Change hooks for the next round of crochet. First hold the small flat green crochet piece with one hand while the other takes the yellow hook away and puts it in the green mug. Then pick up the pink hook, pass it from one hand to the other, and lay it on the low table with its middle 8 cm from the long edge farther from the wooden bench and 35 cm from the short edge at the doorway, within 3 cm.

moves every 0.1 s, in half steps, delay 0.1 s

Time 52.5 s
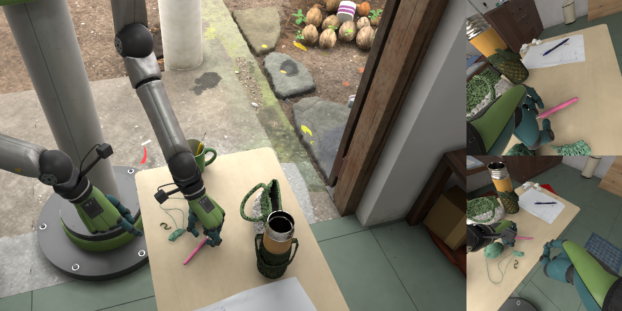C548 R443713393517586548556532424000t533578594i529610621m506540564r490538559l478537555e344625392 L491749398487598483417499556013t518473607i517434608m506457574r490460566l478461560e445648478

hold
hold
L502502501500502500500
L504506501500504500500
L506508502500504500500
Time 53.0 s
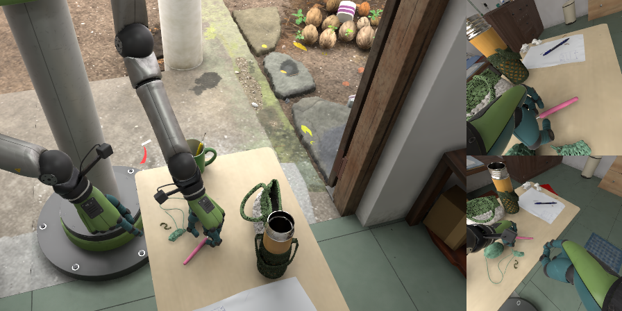C548 R443713393517586548556532424000t533578594i529610621m506540564r490538559l478537555e344625392 L491749398488598484417499556013t518473607i517434608m506457574r490460566l478461560e445648478

L506506500500504500500
L504506499500504500500e523498499
L504508499e523496499
L503510503
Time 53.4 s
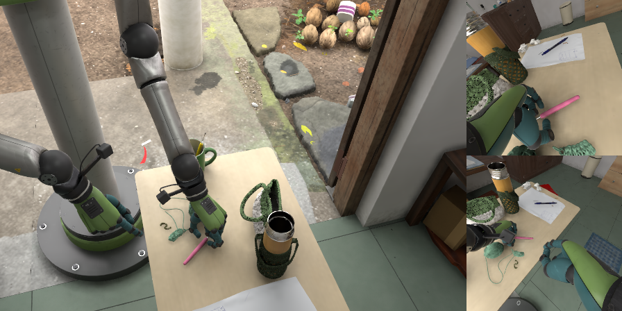C548 R443713393517586548556532424000t533578594i529610621m506540564r490538559l478537555e344625392 L492750398487598484419499559013t518473607i517434608m506457574r490460566l478461560e449648477

L500510500
L500510500
L500500500
hold
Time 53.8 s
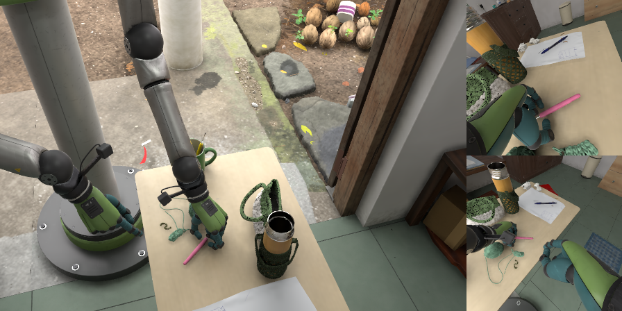C548 R443713393517586548556532424000t533578594i529610621m506540564r490538559l478537555e344625392 L492752398487598484419499559013t518473606i518434607m506457574r490460566l478461560e451646475

hold
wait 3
Lt500499500
Lt500495500i500505500
L500502500
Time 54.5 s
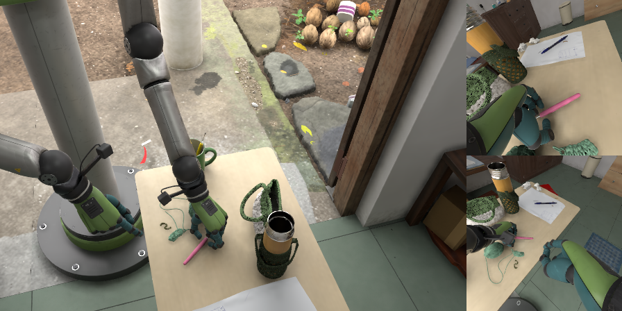C548 R443713393517586548556532424000t533578594i529610621m506540564r490538559l478537555e344625392 L492752398487598484419499559012t518472607i518434608m506457574r490460566l478461560e451647476

hold
L500504500t500498500i501505500
Li501505500
L497502501t500498500
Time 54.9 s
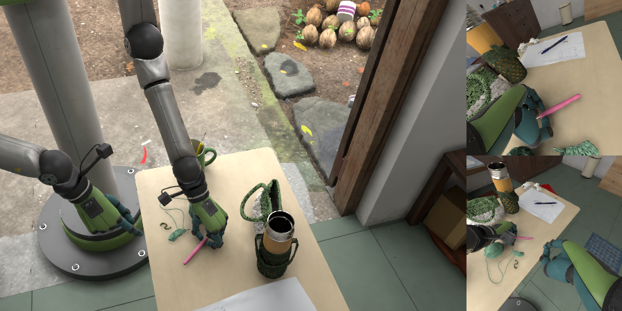C548 R443713393517586548556532424000t533578594i529610621m506540564r490538559l478537555e344625392 L493752398487598484419499559005t518468606i518440608m506457574r490460566l478461560e451646475

Lt500497500i500505500
Lt500497500i500505500
Lt500499500i499500500
Lt500499499i500501499m500500499r500500499l501500499
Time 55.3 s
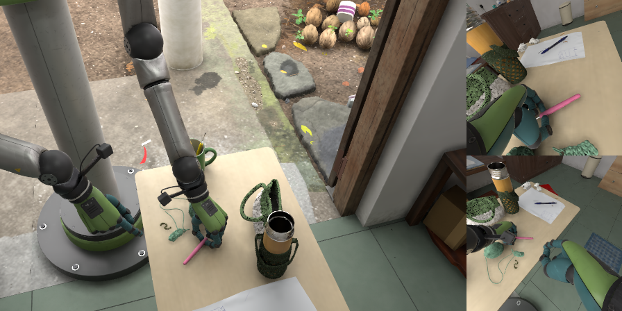C548 R443713393517586548556532424000t533578594i529610621m506540564r490538559l478537555e344625392 L492752398487598484419499559001t518466607i519444608m506457574r490460566l478461560e451647475

Lt500498498i500502498m500500497r500500497l501500497
hold
Lt500497499i501504499m500500497r500500497l501500497
Lm500500497r500500497l501500497
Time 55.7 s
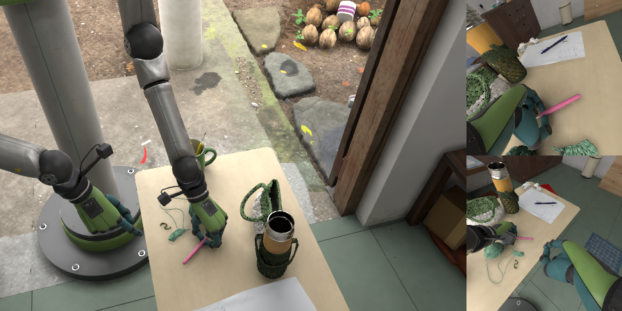C548 R443713393517586548556532424000t533578594i529610621m506540564r490538559l478537555e344625392 L492752398487598484419499559000t518465605i519444607m506456572r490460564l479461557e451647475

Lm500500497
Lm500500497r500500497l500500498
Lm500500497r500499497l500499498
hold
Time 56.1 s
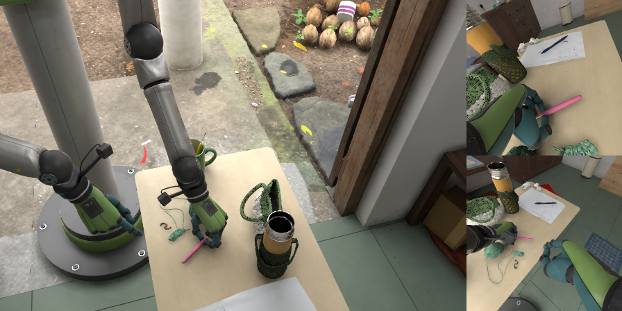C548 R443713393517586548556532424000t533578594i529610621m506540564r490538559l478537555e344625392 L492752398487598484419499559000t518465606i519444607m506456568r490460560l479461554e451647475

Lm500500497
Rt500497503i499500500 Lm500499498r500499499l500499499
Rt498482517i495499501m500500502r500500501
Rt493452531i491497502m500501505r500500502
Rt488427527i489496502m501501507r500501505l501501502 Lr500499499
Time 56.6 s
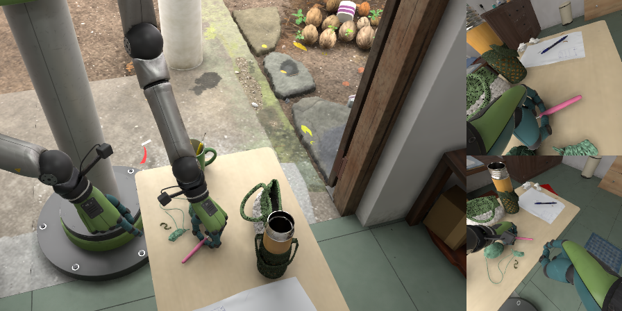C548 R443713393517586548556532424000t533574599i527610622m506540564r490538559l478537555e344625392 L492752398487598484419499559000t518465606i519444607m506456565r490459558l478459553e451647475

Rt487432513m501503508
Rt488453499i495498500m500503506l501501502
Rt492476496i498499500
Rr500501501l500500501
